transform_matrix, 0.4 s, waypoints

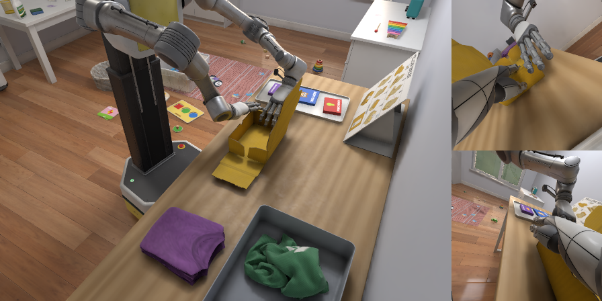R 445 114 782, -17 28 -94, 15 95 26, 38, tips 30 105 101, 29 152 108, 5 166 110, -20 157 104. L 546 241 781, 4 -16 -99, -12 98 -17, 42, tips 26 -89 116, 36 -144 114, 6 -149 125, -22 -142 119. Base. Camera 1130 -756 1633, -48 55 -68, 75 66 0
right matrix: -0.974 0.154 -0.169 0.445 0.101 0.954 0.283 0.114 0.205 0.258 -0.944 0.782; gripper: 0.038; thumb: 0.030 0.105 0.101; index: 0.029 0.152 0.108; middle: 0.005 0.166 0.110; ring: -0.020 0.157 0.104
left matrix: -0.992 -0.122 0.039 0.546 -0.127 0.978 -0.163 0.241 -0.019 -0.167 -0.986 0.781; gripper: 0.042; thumb: 0.026 -0.089 0.116; index: 0.036 -0.144 0.114; middle: 0.006 -0.149 0.125; ring: -0.022 -0.142 0.119
base: 0.000 0.000 0.000

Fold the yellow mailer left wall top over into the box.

right matrix: -0.964 0.174 -0.200 0.442 0.120 0.959 0.258 0.110 0.236 0.225 -0.945 0.773; thumb: 0.031 0.105 0.101; index: 0.029 0.154 0.105; ring: -0.022 0.143 0.118
left matrix: -0.991 -0.132 0.024 0.547 -0.134 0.981 -0.137 0.243 -0.006 -0.139 -0.990 0.760; gripper: 0.027; thumb: 0.026 -0.089 0.115; index: 0.031 -0.128 0.126; middle: 0.005 -0.148 0.126; ring: -0.022 -0.139 0.121
